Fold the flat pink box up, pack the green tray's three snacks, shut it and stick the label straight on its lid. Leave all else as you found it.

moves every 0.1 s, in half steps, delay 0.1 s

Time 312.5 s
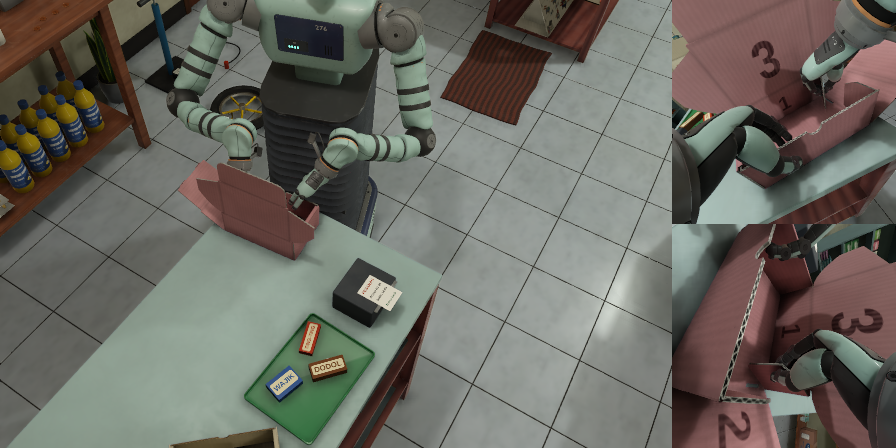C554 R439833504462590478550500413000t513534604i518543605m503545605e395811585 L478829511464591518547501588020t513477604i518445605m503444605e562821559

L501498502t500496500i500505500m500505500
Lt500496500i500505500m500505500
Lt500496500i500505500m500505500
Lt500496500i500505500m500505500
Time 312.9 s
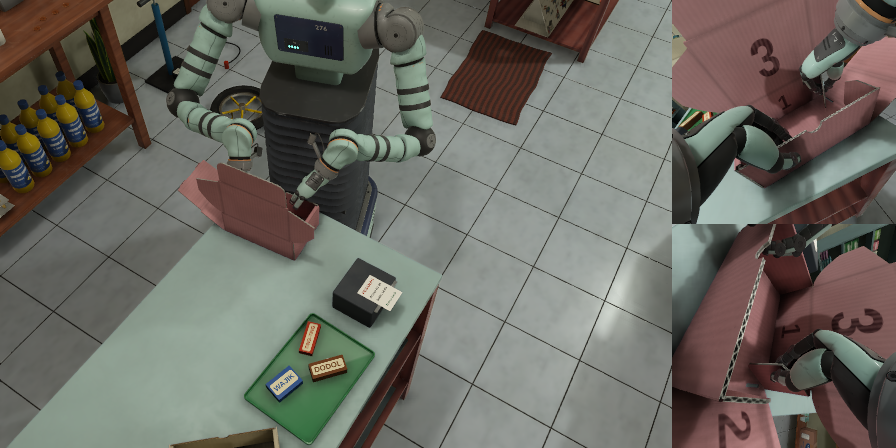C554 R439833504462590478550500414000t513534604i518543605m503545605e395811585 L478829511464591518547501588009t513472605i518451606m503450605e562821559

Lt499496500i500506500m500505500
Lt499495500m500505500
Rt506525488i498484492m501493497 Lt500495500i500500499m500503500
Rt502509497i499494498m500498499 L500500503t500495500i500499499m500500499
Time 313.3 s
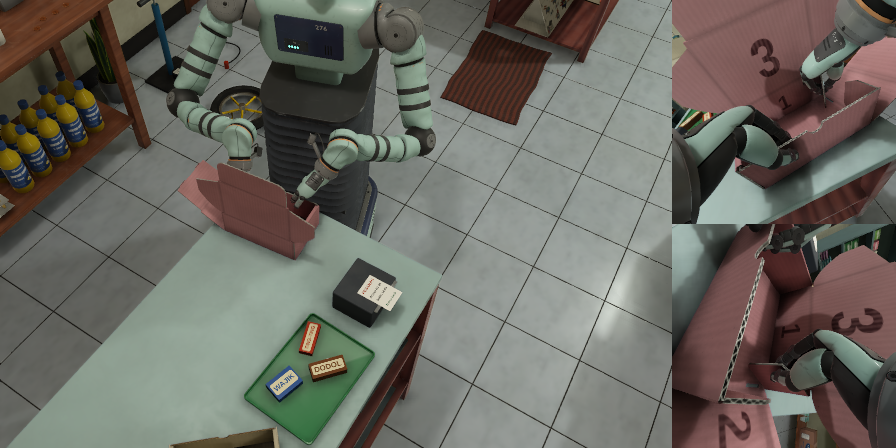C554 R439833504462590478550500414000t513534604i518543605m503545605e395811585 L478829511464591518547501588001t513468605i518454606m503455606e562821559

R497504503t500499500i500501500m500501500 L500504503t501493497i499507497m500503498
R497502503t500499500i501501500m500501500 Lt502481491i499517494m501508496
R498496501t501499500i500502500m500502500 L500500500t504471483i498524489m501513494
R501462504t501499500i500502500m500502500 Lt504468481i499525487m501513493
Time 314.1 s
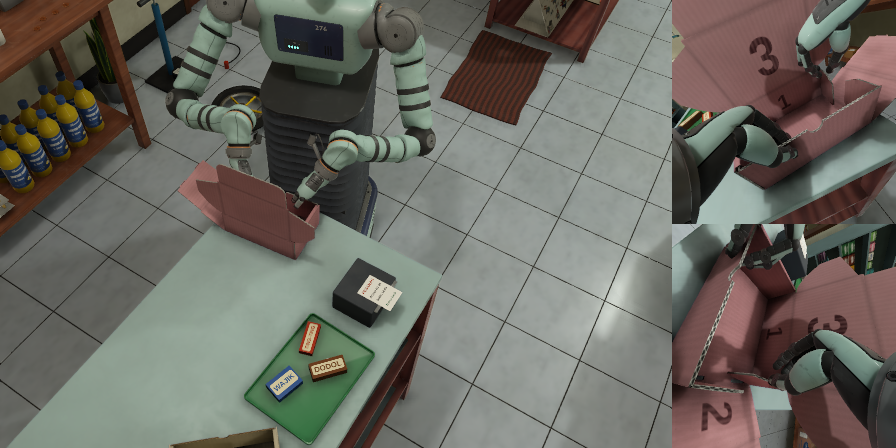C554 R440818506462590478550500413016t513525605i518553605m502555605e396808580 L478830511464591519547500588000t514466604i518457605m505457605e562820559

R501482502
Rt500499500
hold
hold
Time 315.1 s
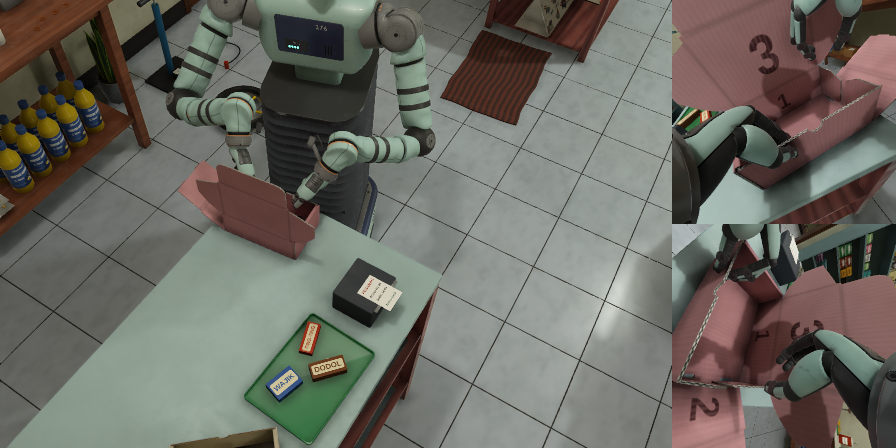C554 R440814506462590479550501413027t513519605i518559605m503559605e396807579 L477830511464591520547499588000t514466604i517457605m506457604e562820559

hold
R487498513499502496500t500495500i500505500m500506500 L500510503
R460500533499506486500t500489500i500511500m500511500 L500516503
R444502545499508480500t500484500i500516500m500516500 L498518504
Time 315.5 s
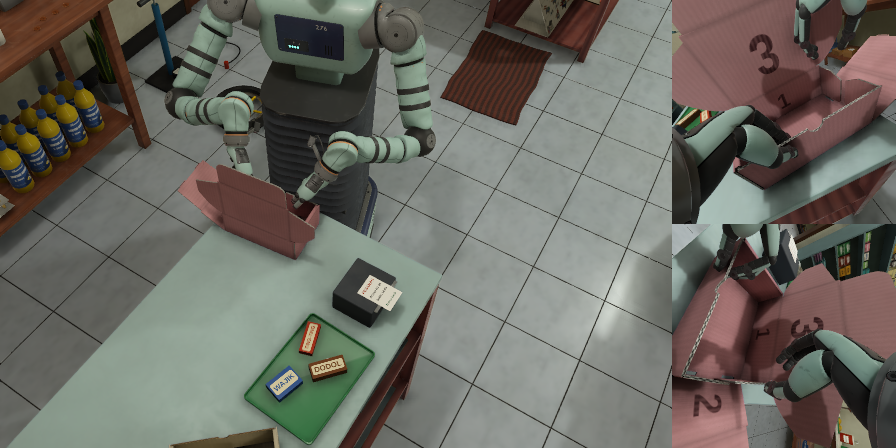C554 R436814510466592479548498412036t513515605i518564605m503564605e393808583 L478830511463591520547500588000t514466604i517457605m506457604e562820559

R439504549499510480500t500482500i499518500m500517500
R438504548501510479500t500482500i499517500m500517500
R440504546501510479500m500512500
R440504546499510480500
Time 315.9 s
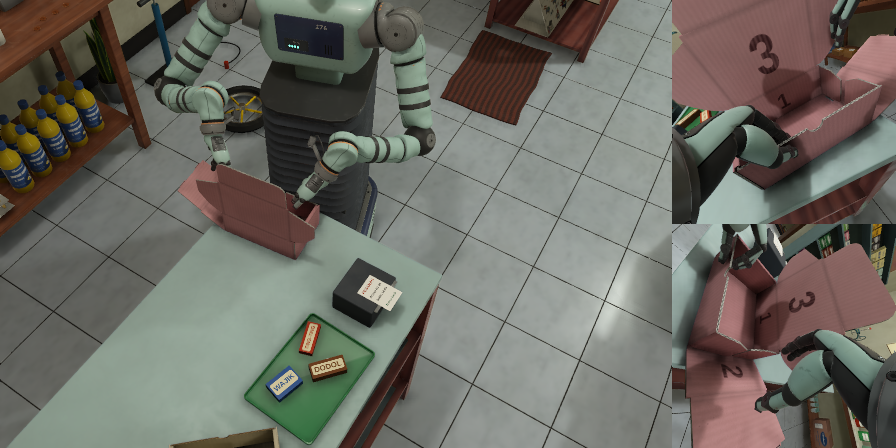C554 R423815520480596480541490409077t513495605i517585605m503584606e382811600 L478830511463591520547500588000t514466604i517457605m506457604e562820559

R440504546499510480500i500501500
R441504548501510479500
R441504548501510479500
R440506546499510480500
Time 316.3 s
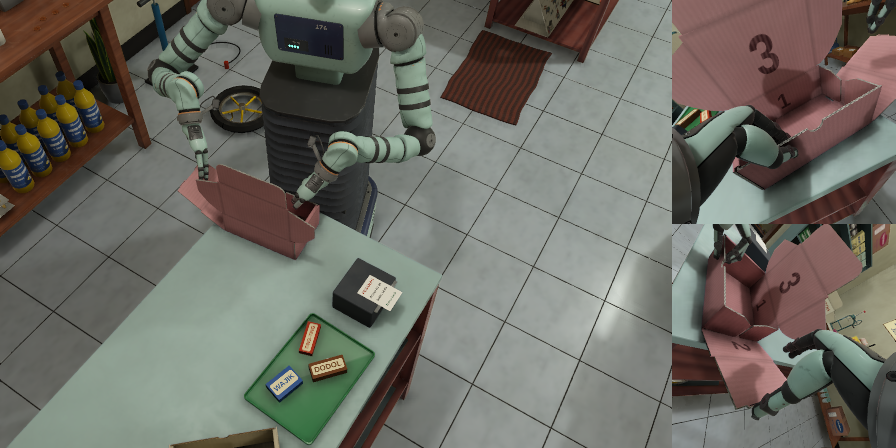C554 R409817533496598481530483406081t513493604i517586605m503586605e375810619 L477830511464591520547500588000t514466604i517457605m506457604e562820559

R440508546499508480500
R443518541500502484500e502498578
R450536530501494492500e511506561
R465556518500488497500e516512541
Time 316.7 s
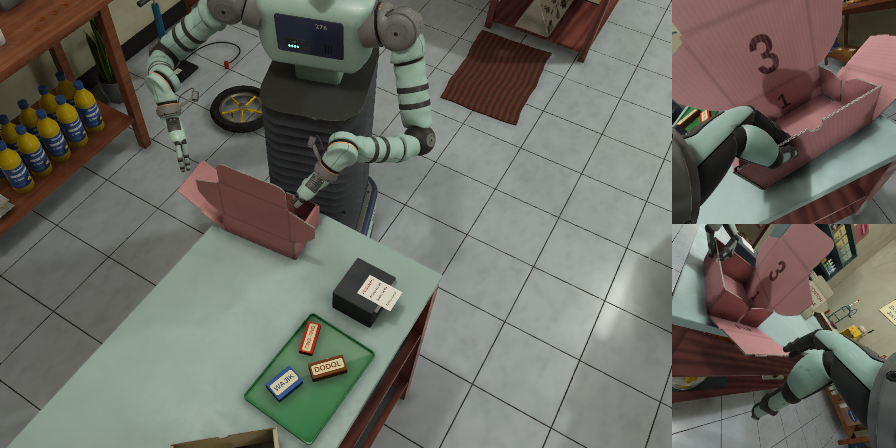C554 R398822540506598481529480406081t513493604i517586605m503586605e375810636 L477830511464591520547500588000t514466604i517457605m506457604e562820559

R487570503500484500500e524520520
R512554490500486500500
R538518480
R550484475
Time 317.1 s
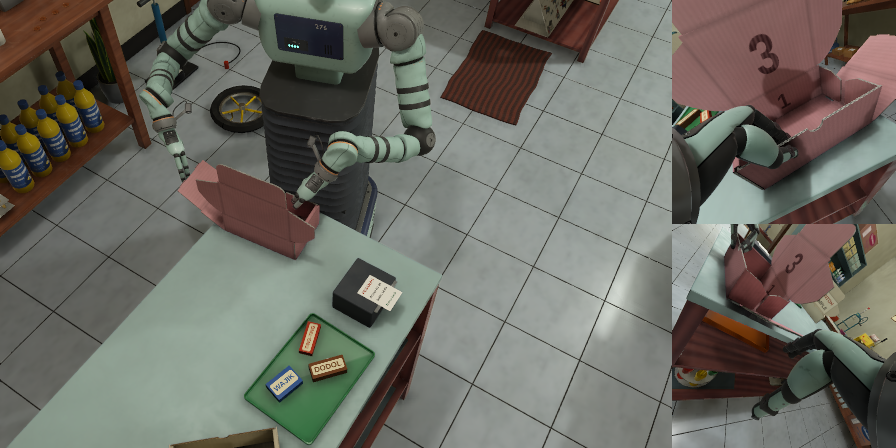C554 R401832538508598481537479409081t513493604i517586605m503586605e379814637 L477830511464591520547500588000t514466604i517457605m506457604e562820559

R545458476501500502500
R542450479497500500500
R546454481493502498500e508508465
R551462484488504494500e527524476
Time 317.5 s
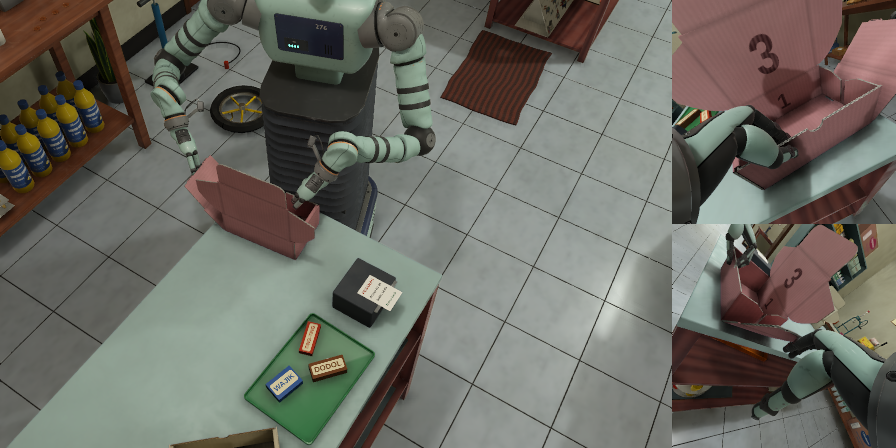C554 R412822533509597478535476410081t513493604i517586605m503586605e379814628 L477830511464591520547500588000t514466604i517457605m506457604e562820559

R557470485477506490500
R559480483471506490500
R558488479468508490500
R558494476468508490500
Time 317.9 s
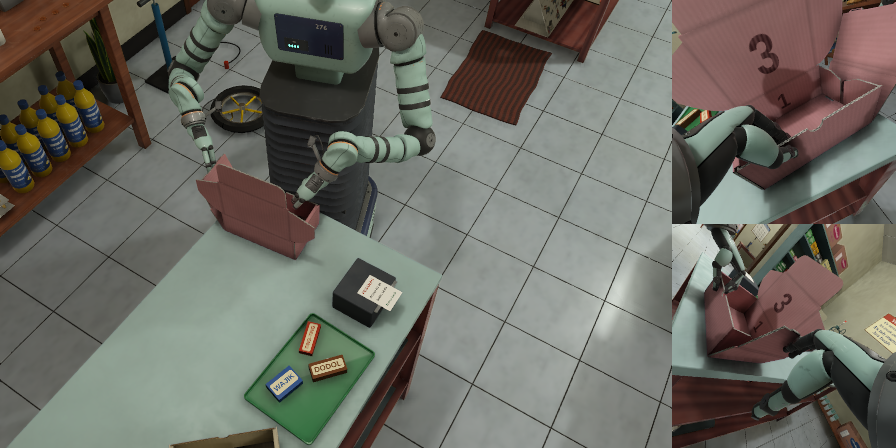C554 R423819529514590460529457414081t513493604i517586605m503586605e392824628 L477830511464591520547500588000t514466604i517457605m506457604e562820559

R560502472468508490500
R554510474471504490500i501501500
R545514476474500493500
R535518479483494495500
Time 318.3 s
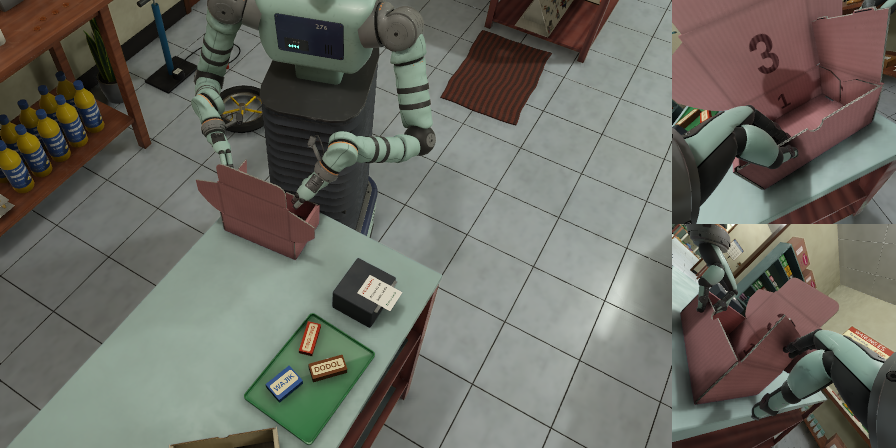C554 R435820523518578440522438425081t513493604i517586605m503586605e407830631 L477830511464591520547500588000t514466604i517457605m506457604e562820559

R527520483497490500500
R520518484511484504500t500503501i501498500
R516512485521480506500t500509502i501496501m500498500e460486450
R510512484523476510500t500518502i500490502m500494500e452478441
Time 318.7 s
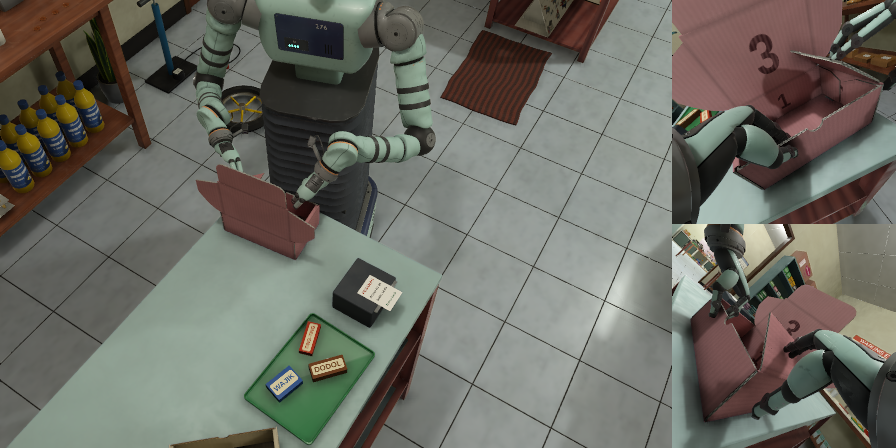C554 R440824520523582447532442425078t513495605i517585605m503586605e403829625 L477830511464591520547500588000t514466604i517457605m506457604e562820559

R509512482522474511500t501530500i500482503m500489500
R506512485522472511500t501527498i500482502m500490500
R500512487521472514500t501527494i500479500m500489499
R497512487519472513500t500492498i501498498m500494500
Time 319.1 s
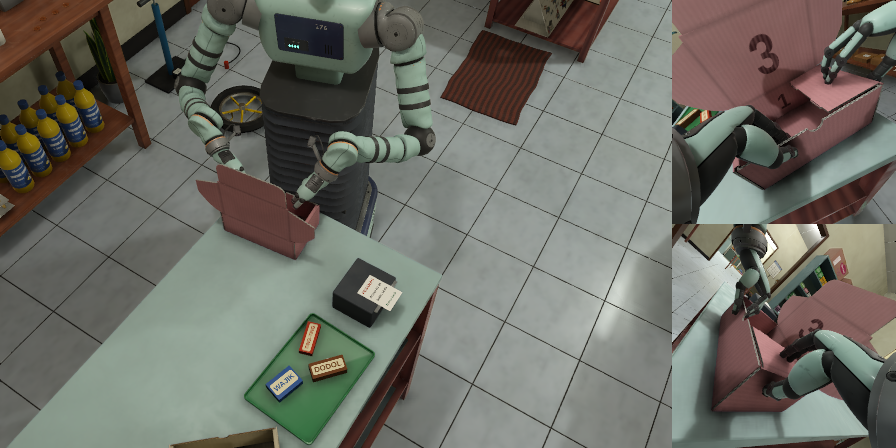C554 R441828517524591466552458425040t513519605i517570608m503574605e391821612 L477830511464591520547500588000t514466604i517457605m506457604e562820559

R497512487517470512500t500484498i501503497m500499500
R496510488516468513500t500484499i501501497m500498500
R491508489515468516500t500494499m500496500
R494506492512476511500t500502500i500498500m500494500
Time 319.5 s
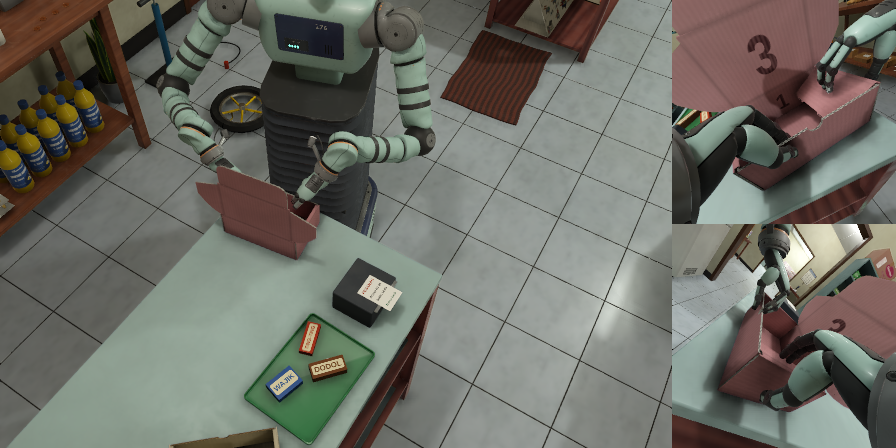C554 R440830515520596482572473436052t512506604i518569604m503572605e383812600 L477830511463591520547500588000t514466604i517457605m506457604e562820559

R496502495507490505500
Ri500500501m500495500
R498500501
Rm500495500
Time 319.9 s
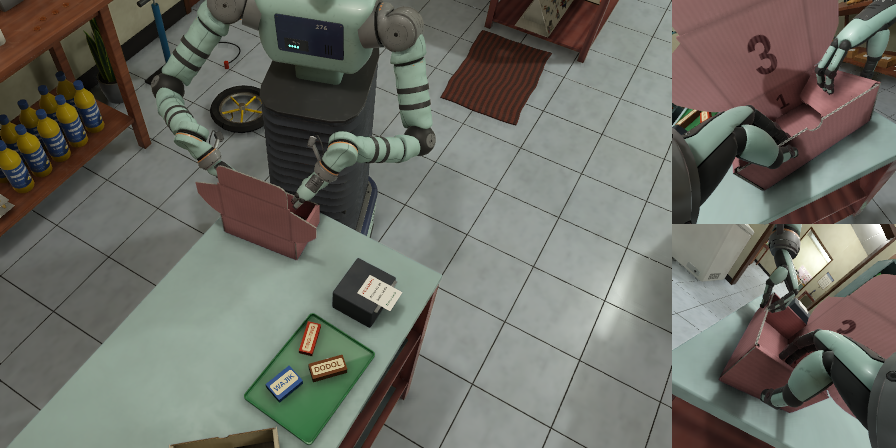C554 R439830515519597486576476439048t513509604i518569605m504571605e382810597 L477830511463591520547500588000t514466604i517457605m506457604e562820559

R499502498503498503500t500503500i500498500m500498500
R501508494505492509500t500507500i500495500m500497500
R501512492507486512500
R501512489509486511500t500499500i500499500m500497500
